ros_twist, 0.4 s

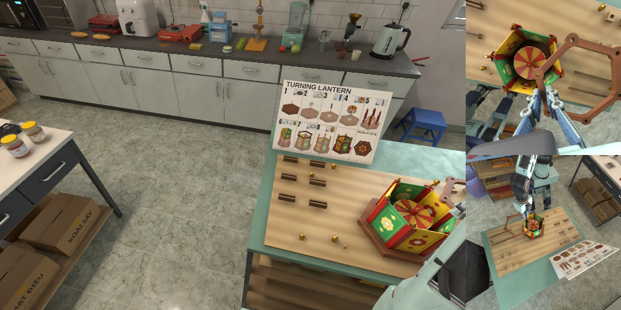R 430 -325 225, -2 -2 -100, 50 -87 1, 13. Base. Camera -1 155 720, 68 17 -71, 25 -97 0

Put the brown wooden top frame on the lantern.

twist: {linear: {x: 0.006, y: 0.242, z: -0.003}, angular: {x: 0.05, y: -0.04, z: 0.00}}
gripper: {position: 0.007}
cmd_vel: {linear: {x: 0.000, y: 0.000}, angular: {z: 0.000}}
